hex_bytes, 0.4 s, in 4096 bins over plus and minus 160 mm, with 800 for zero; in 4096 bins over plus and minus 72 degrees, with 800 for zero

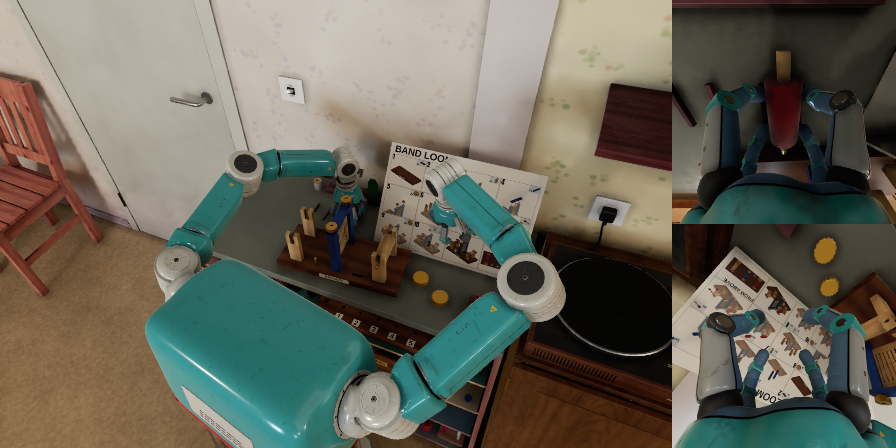R 213 882 819, 20 95 25, -83 3 55, 58, tips 0 -36 123, 36 0 123, 0 36 123, -36 0 123. L -45 1101 1093, 0 100 0, 95 0 32, 53, tips 0 33 124, 33 0 124, 0 -34 124, -33 0 123. Base. Camera 1125, -6 72 69, 100 8 0

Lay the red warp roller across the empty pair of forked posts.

8008008008008008008AE800800800800800800800800800800800800800800800800800800BD28007467BF7198007A18008EA7A18E98007A1800800800
